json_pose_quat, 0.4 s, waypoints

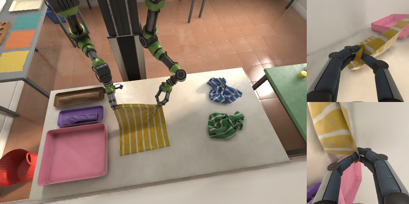R 413 -113 221, 92 15 -36, 37 1 93, 0, tips 0 -5 145, 12 4 147, -12 5 148. L 411 175 182, 83 -49 -26, -55 -79 -26, 0, tips 0 5 145, 12 -5 148, -12 -8 147. Base. Camera 822 88 1057, -44 5 -90, 14 99 -1
{"right": {"position": [0.413, -0.113, 0.221], "rotation": [0.356, 0.551, 0.615, 0.439], "gripper": 0.000, "thumb": [0.000, -0.005, 0.145], "index": [0.012, 0.004, 0.147], "middle": [-0.012, 0.005, 0.148]}, "left": {"position": [0.411, 0.175, 0.182], "rotation": [0.079, 0.731, -0.312, 0.602], "gripper": 0.000, "thumb": [0.000, 0.005, 0.145], "index": [0.012, -0.005, 0.148], "middle": [-0.012, -0.008, 0.147]}, "base": [0.000, 0.000, 0.000]}

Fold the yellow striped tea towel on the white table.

{"right": {"position": [0.417, -0.113, 0.220], "gripper": 0.001, "thumb": [0.000, 0.013, 0.136], "index": [0.012, -0.010, 0.139], "middle": [-0.012, -0.012, 0.139]}, "left": {"position": [0.415, 0.176, 0.181], "rotation": [0.082, 0.736, -0.311, 0.596], "thumb": [0.000, -0.011, 0.137], "index": [0.012, 0.011, 0.140], "middle": [-0.012, 0.005, 0.141]}}
